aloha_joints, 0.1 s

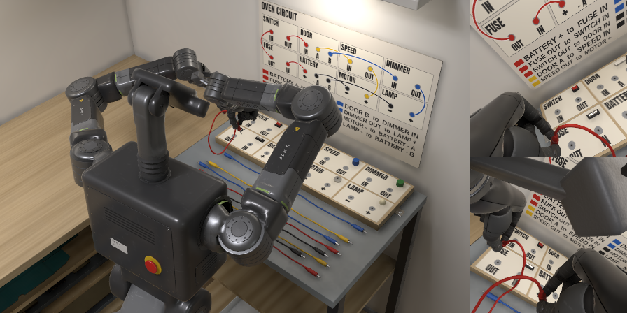R joints 120 3 -102 95 75 -77 107, 482 105 184, 2 13 -99, 99 -14 0, 0, tips 14 36 125, 16 57 126, 6 44 67, -10 41 60, -21 41 55. L joints 89 52 -71 104 68 -72 47, 555 204 160, -1 -14 -99, -99 12 -1, 0, tips 15 -36 125, 16 -57 126, 6 -44 67, -10 -42 60, -22 -40 54. Torso joints 227. Base. Camera -581 -671 1186, 61 45 -65, 56 -82 -5
[1.545, 0.916, -1.245, 1.819, 1.181, -1.250, 0.826, 0.00, 0.015, -0.036, 0.125, 0.016, -0.057, 0.126, 0.006, -0.044, 0.067, -0.010, -0.042, 0.060, -0.022, -0.040, 0.054, 2.093, 0.048, -1.783, 1.666, 1.305, -1.352, 1.860, 0.00, 0.014, 0.036, 0.125, 0.016, 0.057, 0.126, 0.006, 0.044, 0.067, -0.010, 0.041, 0.060, -0.021, 0.041, 0.055, 0.227, 0.000, 0.000, 0.000]

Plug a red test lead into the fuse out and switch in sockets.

[1.492, 0.875, -1.193, 1.624, 1.307, -1.116, 0.711, 0.00, 0.015, -0.043, 0.123, 0.017, -0.051, 0.124, 0.006, -0.044, 0.067, -0.010, -0.042, 0.059, -0.021, -0.040, 0.054, 2.030, 0.023, -1.780, 1.566, 1.219, -1.207, 1.912, 0.00, 0.016, 0.047, 0.122, 0.017, 0.047, 0.123, 0.006, 0.044, 0.065, -0.010, 0.042, 0.058, -0.021, 0.041, 0.053, 0.227, 0.000, 0.000, 0.000]
